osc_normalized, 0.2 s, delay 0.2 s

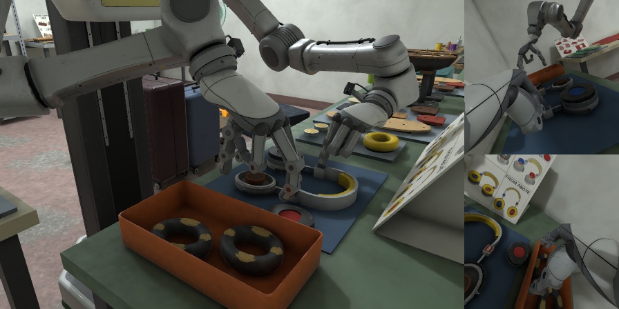R 619 -218 93, 0 0 -100, 100 -8 0, 92, tips 10 -3 134, 25 106 136, 7 105 135, -11 43 71. L 622 11 33, -26 -44 -86, -5 90 -44, 0, tips 23 -48 86, 19 -50 134, 7 -47 81, -11 -44 71. Base. Camera 860 -575 310, -57 72 -39, 78 62 0

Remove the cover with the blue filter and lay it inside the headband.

[-0.135, 0.246, -0.026, -0.004, 0.004, 0.032, -0.76, 0.001, -0.028, -0.007, 0.006, -0.003, 0.000, -0.006, 0.016, 0.000, 0.000, 0.000, 0.000, 0.000, 0.000, 0.000, 0.000, 0.000, 0.000, 1.00, 0.000, 0.000, 0.000, 0.000, 0.000, 0.000, 0.000, 0.000, 0.000, 0.000, 0.000, 0.000, 0.000, 0.000, 0.000]
